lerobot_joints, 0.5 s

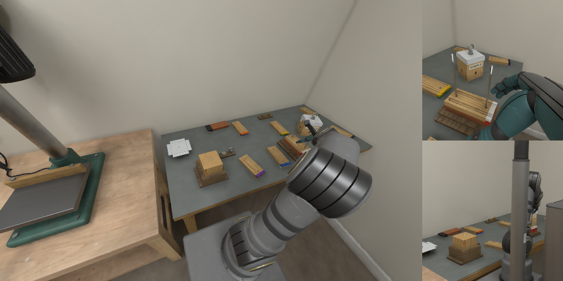R joints 96 11 31 107 19 15 20, 317 -453 173, 59 -2 -81, -4 -100 0, 73, tips 13 -3 104, 17 82 105, 4 82 105. Torso joints 474. Base. Camera 16 131 630, 68 -24 -69, -34 -94 0
{"j1.pos": 96.1, "j2.pos": 11.3, "j3.pos": 31.2, "j4.pos": 107.2, "j5.pos": 19.1, "j6.pos": 15.0, "j7.pos": 20.4, "grip.pos": 90, "thumb_x.pos": 13.0, "thumb_y.pos": -3.1, "thumb_z.pos": 104.3, "index_x.pos": 17.2, "index_y.pos": 81.7, "index_z.pos": 105.5, "middle_x.pos": 3.8, "middle_y.pos": 82.3, "middle_z.pos": 105.4, "t1.pos": 473.8, "forward.pos": 0.0, "left.pos": 0.0, "turn_left.pos": 0.0}

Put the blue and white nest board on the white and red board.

{"j1.pos": 97.2, "j2.pos": 18.7, "j3.pos": 37.7, "j4.pos": 124.3, "j5.pos": 21.6, "j6.pos": -8.8, "j7.pos": 16.0, "grip.pos": 90, "thumb_x.pos": 13.0, "thumb_y.pos": -3.2, "thumb_z.pos": 104.3, "index_x.pos": 17.2, "index_y.pos": 81.8, "index_z.pos": 105.4, "middle_x.pos": 3.8, "middle_y.pos": 82.1, "middle_z.pos": 105.4, "t1.pos": 473.9, "forward.pos": 0.1, "left.pos": 0.0, "turn_left.pos": 0.0}
